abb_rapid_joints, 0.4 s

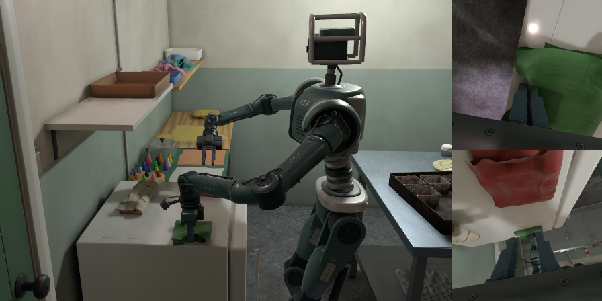R joints 64 55 -77 87 -55 60 -76, 486 -175 128, 0 77 -64, -100 0 0, 28. L joints 55 43 -69 83 67 -83 38, 499 265 14, 0 -1 -100, 2 -100 1, 3. Torso joints 469. Base. Camera 291 1581 773, 6 -95 -32, -100 -7 0
T_ROB_R: MoveAbsJ [63.9,55.1,-76.7,87.2,-55.3,60.4,-76.1], vmax, fine, tool0;
T_ROB_R: g_MoveTo 28.1;
T_ROB_L: MoveAbsJ [55.5,43.4,-69.1,83.1,66.6,-82.8,37.7], vmax, fine, tool0;
T_ROB_L: g_MoveTo 3.5;
Set_torso [468.9];
Set_base [0.0,0.0,0.0];

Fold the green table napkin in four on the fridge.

T_ROB_R: MoveAbsJ [64.0,55.0,-76.8,87.1,-55.3,60.5,-76.1], vmax, fine, tool0;
T_ROB_L: MoveAbsJ [55.2,43.0,-69.3,83.0,66.2,-82.5,38.2], vmax, fine, tool0;
T_ROB_L: g_MoveTo 0.0;
